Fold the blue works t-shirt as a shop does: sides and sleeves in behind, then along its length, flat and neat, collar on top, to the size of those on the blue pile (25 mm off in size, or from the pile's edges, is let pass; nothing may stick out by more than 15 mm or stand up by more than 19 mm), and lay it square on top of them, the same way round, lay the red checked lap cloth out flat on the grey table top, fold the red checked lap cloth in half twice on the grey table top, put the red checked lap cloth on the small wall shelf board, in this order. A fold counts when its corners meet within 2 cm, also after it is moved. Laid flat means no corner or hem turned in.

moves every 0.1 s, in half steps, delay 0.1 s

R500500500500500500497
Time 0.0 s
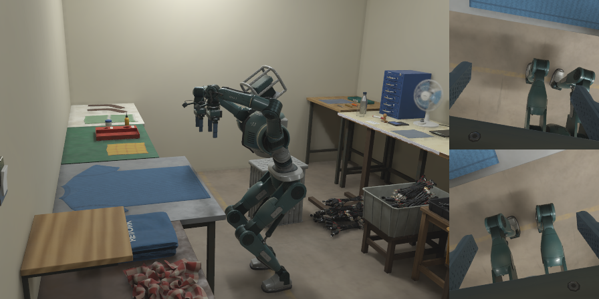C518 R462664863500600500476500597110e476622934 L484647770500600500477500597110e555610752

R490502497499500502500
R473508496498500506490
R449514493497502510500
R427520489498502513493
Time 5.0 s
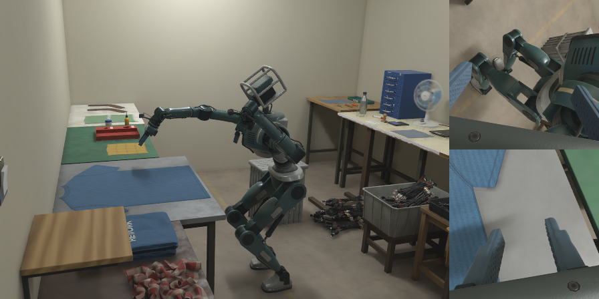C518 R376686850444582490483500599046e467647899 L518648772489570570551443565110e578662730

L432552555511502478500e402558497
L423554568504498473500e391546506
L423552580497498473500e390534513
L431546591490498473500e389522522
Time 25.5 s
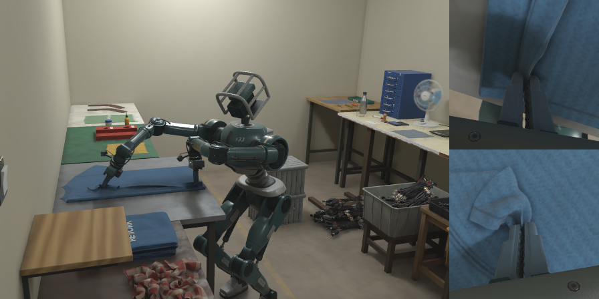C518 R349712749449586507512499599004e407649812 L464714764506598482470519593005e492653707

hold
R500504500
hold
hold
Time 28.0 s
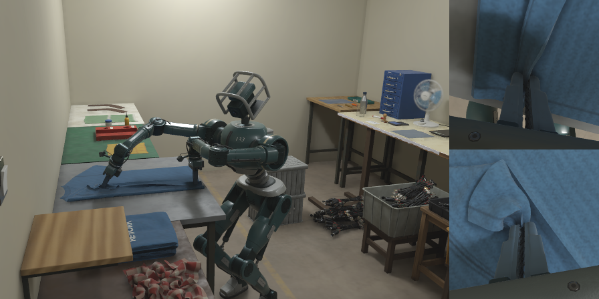C518 R347714754453588505509499600005e406650816 L463714768504599490469510595005e492656706

R499490504 L498494506508500503500
R500490507500498500515 L497494510509500504518
R499492512499494502500 L496496512509500504500
R499496512499494502510 L495498514508500503510
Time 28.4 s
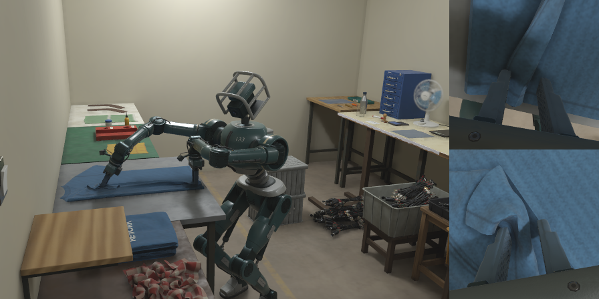C518 R347712755452588504507500600034e406650818 L462713770501600497469503595034e493656704

R499500512500496500500 L496500512
R499500509501496498500 L499500509503500500500
L499500504
hold
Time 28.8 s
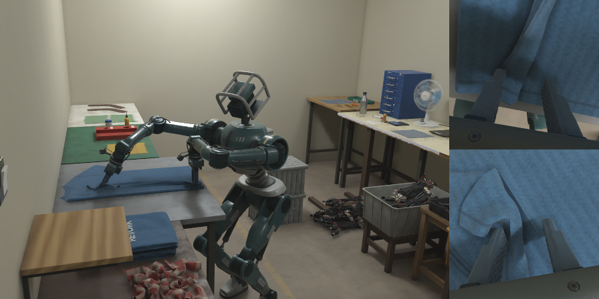C518 R347712757452588502504500600040e406649822 L462713772500600500469500595040e493657704

hold
hold
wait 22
R497500508500498500500 L498500503502500501497
R492500514499496502497 L496500509503500502493
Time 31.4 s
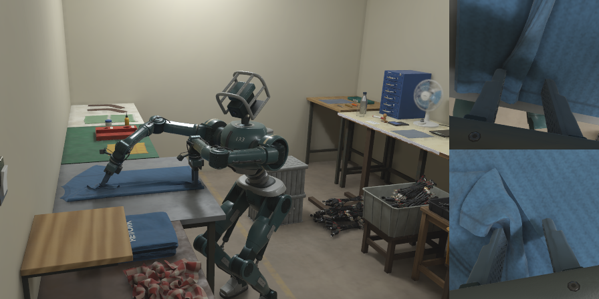C518 R347712758452588502503500600040e405649822 L461713772500600500469500595038e493657704

R487500522499492502500 L496500517504502501500e496494509
R484500530500488500500 L493502520504502501496e494498513
R481500533500488500497 L492502521506500502500
R480500532500490500496 L494502523506500502497
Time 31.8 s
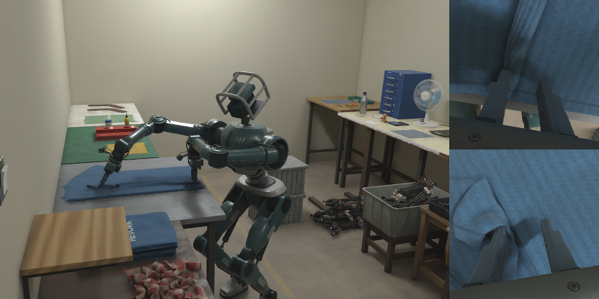C518 R344712763452588498497500600034e405650827 L460713775499600503470497595029e492657706

R480502532500492500500 L494502523505500503500
R478500534 L494500523503500502496
R478500534500496500500 L492500521504500501500
R480500532500496500497 L493500520504500501500
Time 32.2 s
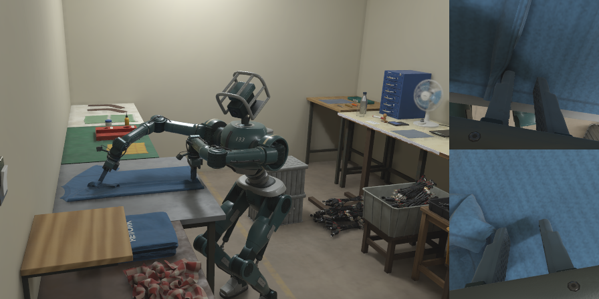C518 R339712770452588496492500600033e406651833 L459713780498600507470493595022e491658708

R480500532500496500500 L493500520503500502500
R482496532 L494496518503500502503
R489484526500502500500 L495484511
R495472524500504500505 L495472504503500500505
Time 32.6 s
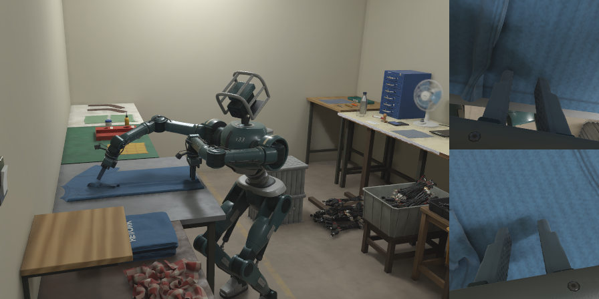C518 R335711777452588495490501599030e406652838 L457713784496599509470490595025e490659711

R499466522500506500500 L494466501500500500500
R499466522500506500500 L493466500500500500503
R503464517502506501500 L497466498
R508466513502508501500 L499466492
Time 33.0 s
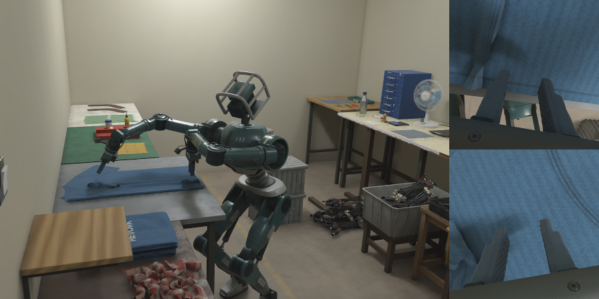C518 R335704782452588496494501600035e407650842 L456705785497599510470489595033e490656712

R510464510500508503500 L500468490
R509464511499508502504 L499468492500500500505
R511462513500508500500e506484509 L499468492
R510464510500508500500e505482506 L499468492
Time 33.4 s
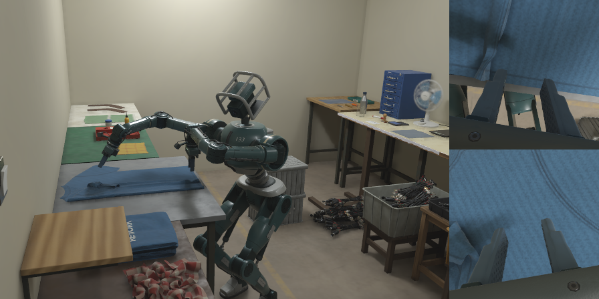C518 R337696784451587499500501600039e408648844 L456698783496599510470489595038e490653711

R508472506502506501500e505486503 L500474493
R507482505502504501500 L501482496
L500492497
hold
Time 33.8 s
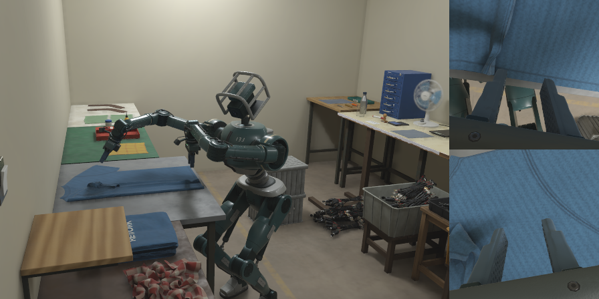C518 R339691785450587502504500600039e409645845 L456693781496599510470489595038e491651710

R499500502
hold
R500500500
hold
R500502493500498500500 L501502498498500499500
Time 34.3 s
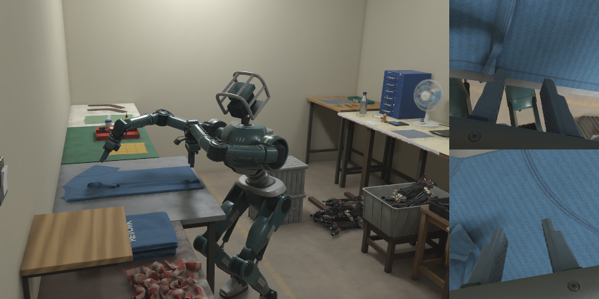C518 R339691785450587502504500600039e409645846 L456693781497599510470489595038e491650710

R501506481498496499500 L503504495
R501510464500492497495 L506508487497500500495
R501514447501486496500 L511512481
R504516436502484494493 L513514478498500499492
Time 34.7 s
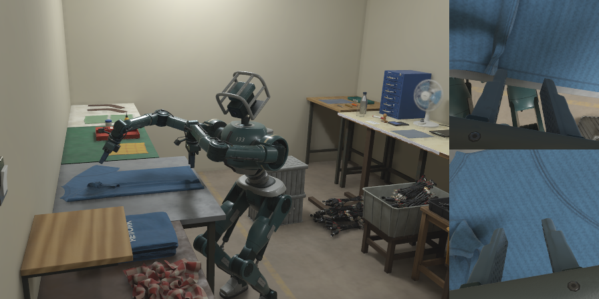C518 R339692781451587500500500600037e408645843 L456694780497600509470490595038e491651709

R505518435502484494500 L512514476497498498500
R504518432500482493497 L513516478496500499497
R503516433499482494500 L513516478496500499500
R503516433501482496496 L513514478497500498496e511498481
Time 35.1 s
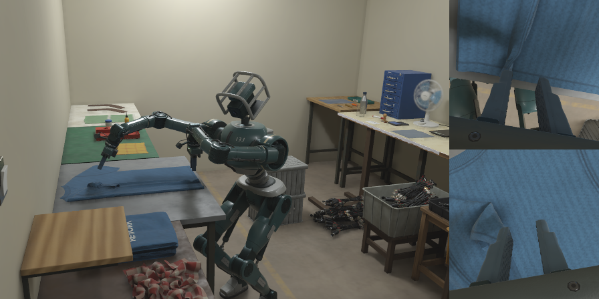C518 R340695767456589495488500599027e406645831 L459697775497600507469493595027e493652705

R505516435501484496500 L513514478497500498500
R505518435500484493496 L513514478497500498497
R504518436500484493500 L512514479
R504522439502486494496 L512520476497500500495
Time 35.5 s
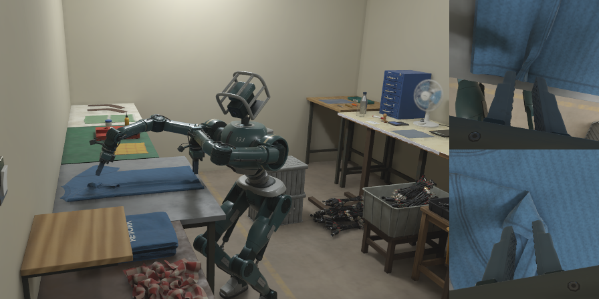C518 R341699753461591490475500597019e406647819 L462700770499600504469495595020e496652701

R508532444503494495500 L514532473496500499500
R510540451503500495497 L514538473497500498497
R510544455503500495500 L512542476498500499500
R509542467 L510540483
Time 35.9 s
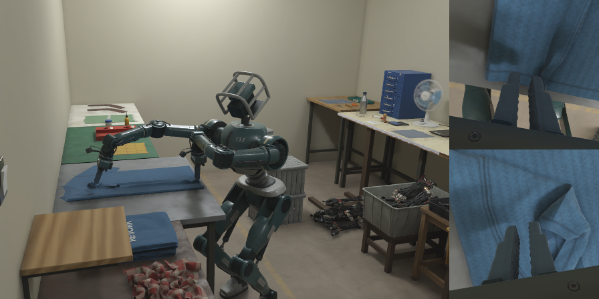C518 R342706741465593490470499595012e408652804 L465707765499600502469498595012e498655697

R504536483 L504534491
R500524497 L501522498
L500510500
hold
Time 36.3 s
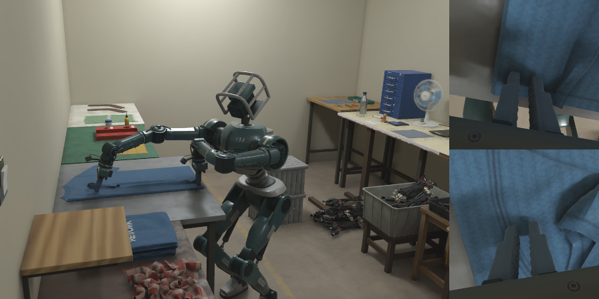C518 R343713736467594491469499595012e410656798 L467714762500600502469498595012e500659695

hold
R500500500
L500500500
R498502499 L500502500
hold
R500504500 L500502500
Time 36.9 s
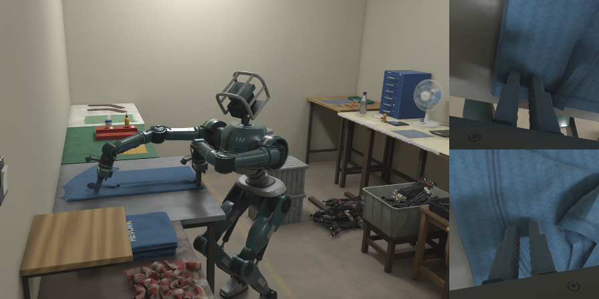C518 R343713736466594491469499595012e410657798 L467714762499600502469498595012e500659695

R500504500 L500502500
L500504500
R498504499
L500502500
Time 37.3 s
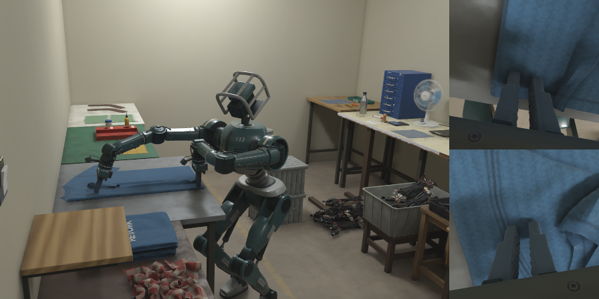C518 R343714736466594490469499595012e410657798 L467715762500600502469498595012e500660695

R499502502501500498506 L499504502500500500505
R499500504 L499504504
R498502506500500500509 L498502506500500500510
R498500506 L498502506
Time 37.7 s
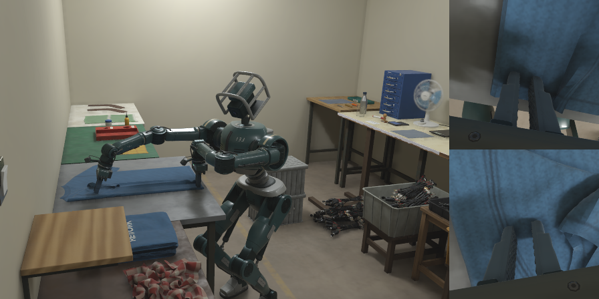C518 R343715736467594491469498595018e410657797 L467716763500600502469498595012e499660695

R497500508500500500506 L498502506500500500516
R497500508 L498502506
R498500506500500500506 L497502505500500500514
R498500506 L498502503
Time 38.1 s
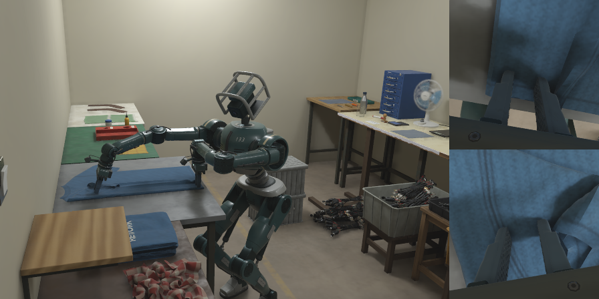C518 R342715738467594491469499595034e409657799 L466716764500600502469498595031e498660696

R498500506500500500506 L499502504500500500505
R497500508 L498502506
R497500508500500500506 L498504506500500500506
R497500508 L498502506
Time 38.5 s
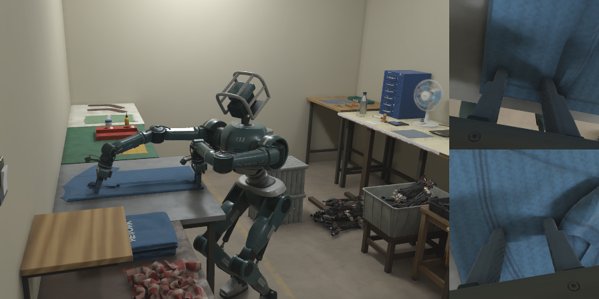C518 R342715739467594491469499595046e409657801 L466716765500600502469498595041e497660697

R498500506500500500507 L499502504500500500506
R498500506 L498502506
R498500506500500500506 L497502505500498500506
R498500506 L497502505
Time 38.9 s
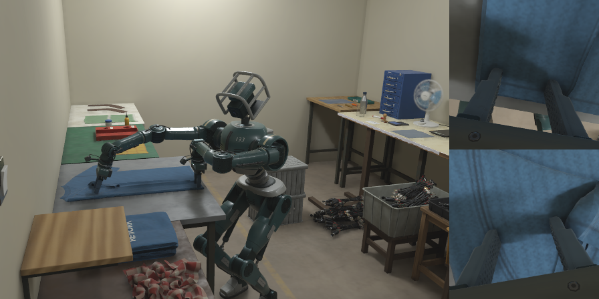C518 R341715741467594491469499595056e408657802 L465716767500600502469498595048e497660698

R497500508500500500506 L499502504500500500506
R497500508 L498502506
R498500506500500500506 L498502506500500500505
R498500506 L498502506
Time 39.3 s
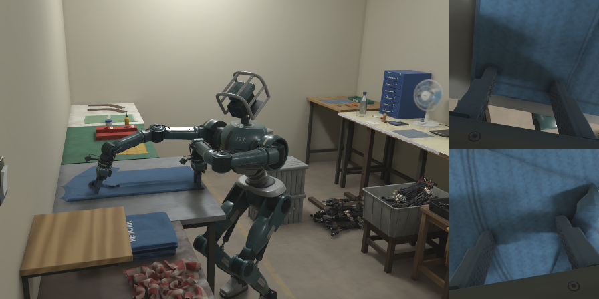C518 R341715742467594491469499595068e408657804 L465716768500600502469498595059e496660699

R498500506500500500506 L499502504500500500506
R495500507 L498502506
R495500507500500500506 L497502505500500500506
R498500506 L497502505
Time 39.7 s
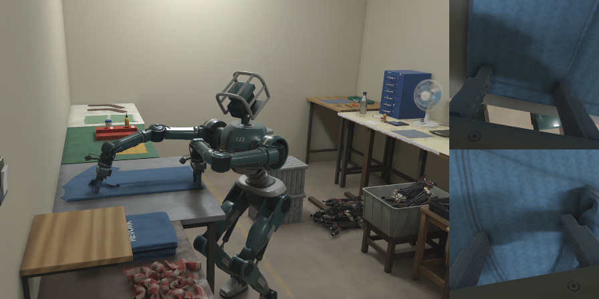C518 R340714744467594491469499595080e407656805 L465716769500600501469499595069e495660700

R500500507500500500506 L499502504500500500505
R497500508 L499502504
R497500508500500500506 L498502506500500500505
R498500506 L498502506
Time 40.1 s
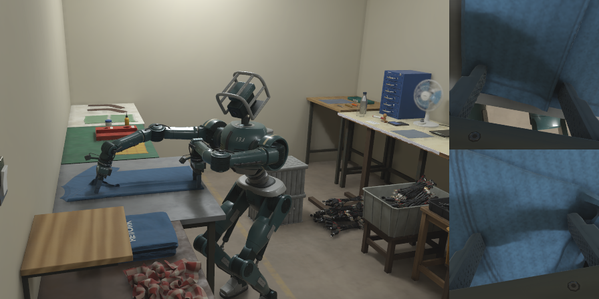C518 R340714745467594491469499595092e407656806 L464716770500600501469499595079e495660701

R498500506500500500506 L498502506500500500505
R498500506 L498502506
R498500506500500500506 L498502506502500501506
R497500508 L498502506
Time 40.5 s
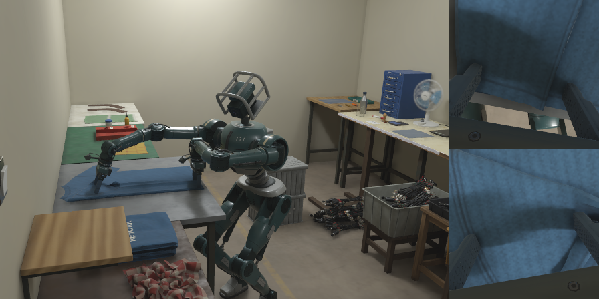C518 R339714746467594491469499595104e407656808 L464716771500600501469499595089e494660703

L498502503
L498502503500500500497
hold
hold
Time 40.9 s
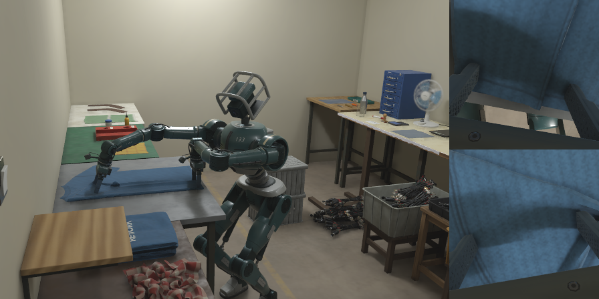C518 R339714747467594491469499595110e407656808 L463716772500600501469499595093e493660704

hold
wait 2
L500502500502500501503
hold
hold
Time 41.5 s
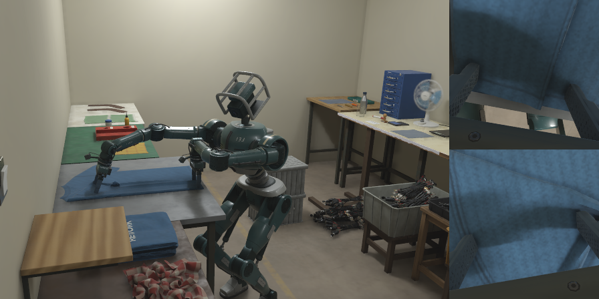C518 R339714747467594491469499595110e407656808 L463716772499600501469499595095e493660704

L500502500501500498497
R498502503
R496502509 L500502500502500501500
R493500520
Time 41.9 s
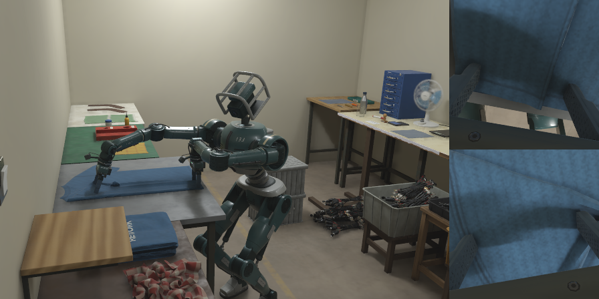C518 R339715748467594491469499595110e406656808 L463716772500600501469499595093e493660704

R492500529
R490500535 L500502500
R490502535
R498502533 L500502500500500500503
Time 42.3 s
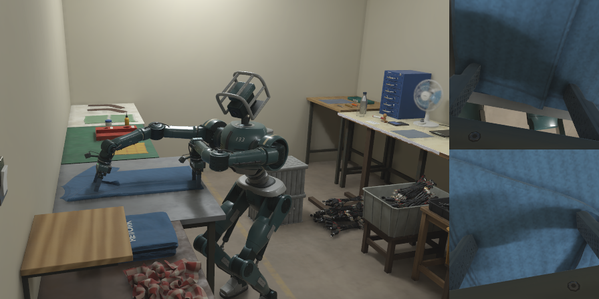C518 R337715754467594490469499595110e406656813 L463716772499600501469499595093e493660704

R511500530
R520500527498500499500
R525500523 L500502500502500501497
R529500518
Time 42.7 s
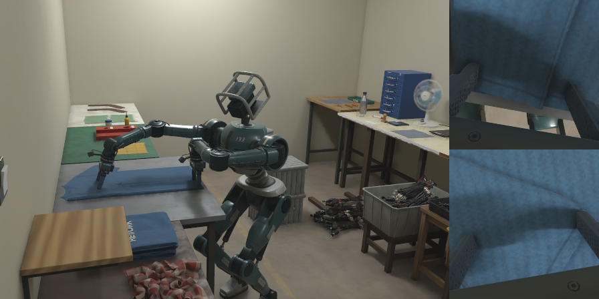C518 R340715760467594490469500595110e405655822 L463716772499600501469499595096e493660704

R534500514
R532500513 L501502498501500498509
R531500515
R528500520
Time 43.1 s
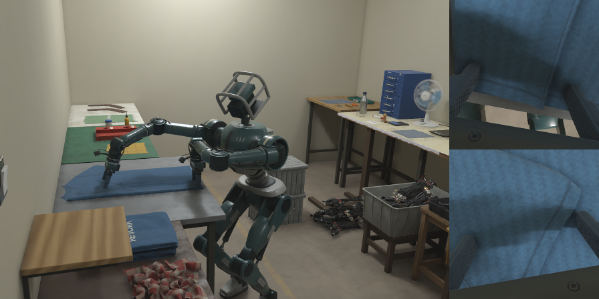C518 R347715764467594490469500595110e405654831 L464716772500600501469499595095e493660704

R524498525
R522500528
R521502529
R520500531
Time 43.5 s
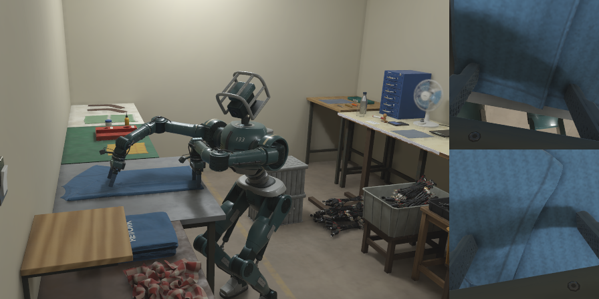C518 R352715769467594490469500595110e406653838 L464716772500600501469499595095e493660704

R517500532
R514500532
R513500534
R512500535
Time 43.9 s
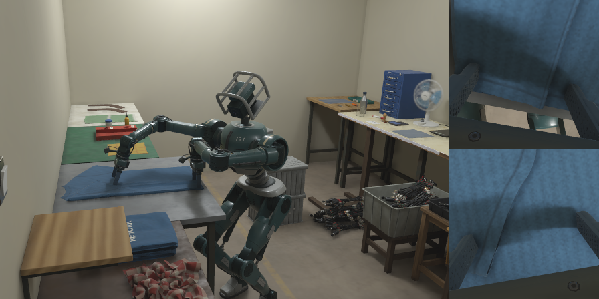C518 R356715777467594490469500595110e408654849 L464716772500600501469499595095e493660704

R510500534
R510500534
R510500534
R508496533500500500495
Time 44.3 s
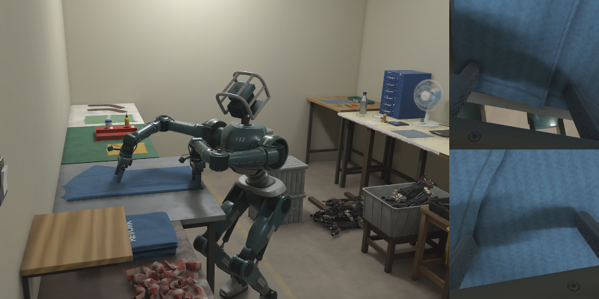C518 R358715785467594490469500595110e411655856 L464716772500600501469499595095e493660704

R504488532
R499482529500500500493
R497478525500502500500
R493474520499504502491
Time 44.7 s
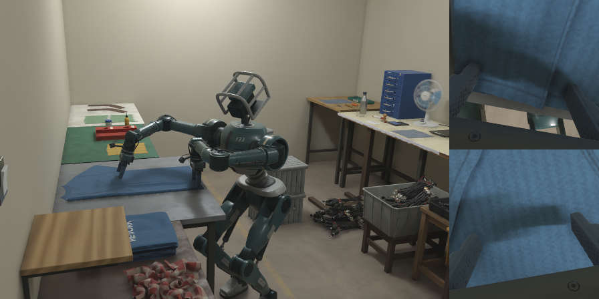C518 R359712790467594489469500595098e413656861 L464716772500600501469499595095e493660704

R489470512500508503500
R485466507499512504491e501484498
R485464504498512506500e501482498
R487466505498512506491e500492497
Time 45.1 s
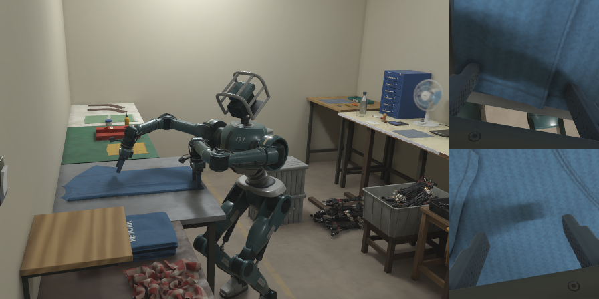C518 R356704793463593491477500597081e414654862 L464716772500600501469499595095e493660704

R487468505501510506500
R484466506501510506491
R484464506498512506500
R487470505499510504496
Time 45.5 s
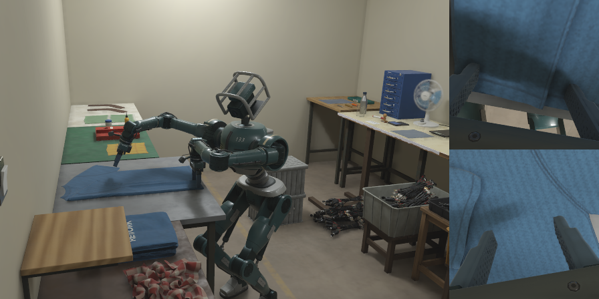C518 R353697794459591494484499599063e414653862 L464716772500600501469499595095e493660704

R490480503499508504500
R494488501
hold
R500498500
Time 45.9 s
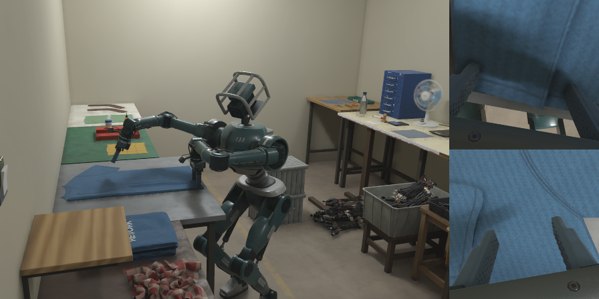C518 R351693795457590495489500599060e413652861 L464716772500600501469499595095e493660704

hold
hold
R500498500 L500482500502500501497
R500494500 L500460500502500501490
R500490500 L500432500500498500492
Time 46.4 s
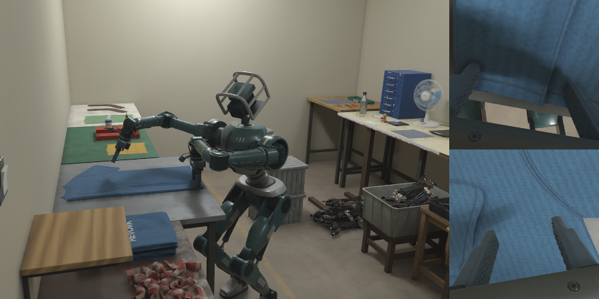C518 R352693795457590495489500599060e414652861 L464713772500600501469499595089e493660704

R504488498500500500497 L496418495500498500497
R530492485502492497500 L487434466498498503500
R562496468505484493500 L476464434496494509494
R581500459506480492500 L469484412495492511500
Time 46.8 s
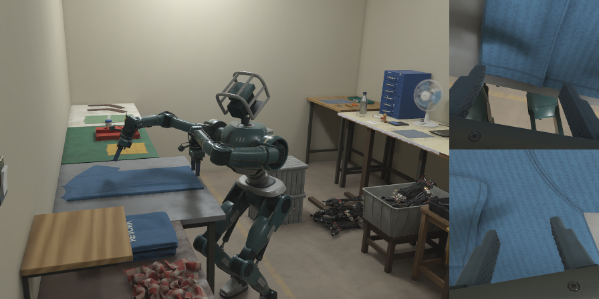C518 R356691793458591495485499599057e414651861 L462699767498600500468499595079e495652702

R589500458506478492500 L467492405494492513497
R590502456506476492500 L467494405492492511500
R590502456506476492497e494482484 L465494404492492511497e542488459
R592502457507478490500 L465494404492492511500e541492460
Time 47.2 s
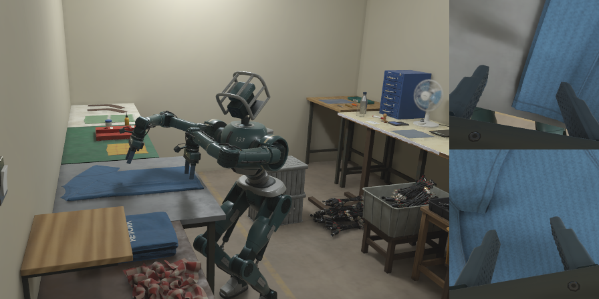C518 R375691783464593492468496595057e413650860 L455697747489599495462501592073e503651691

R592500457507478490497 L465492404494492513497e537498465
R590500456507476490500 L465494404494490513500
R590500456506476492500 L466494402494490513497
R590502456506478492500 L467492405492492511500
